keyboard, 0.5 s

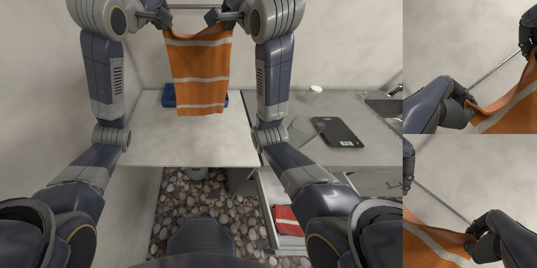R 76 123 529, -11 70 70, -11 -71 69, 0, tips 15 44 122, 23 57 126, 4 56 124, -13 52 121, -27 54 109. L -109 124 529, 17 71 69, -17 71 -68, 0, tips 15 -44 123, 22 -55 126, 3 -51 125, -12 -47 122, -27 -49 109. Base. Head 0 52. Camera 883, 0 79 61, 100 0 0

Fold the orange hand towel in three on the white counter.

R> d4 f11 w49 k4 q2 l1 L> d5 f11 w49 k3 j1
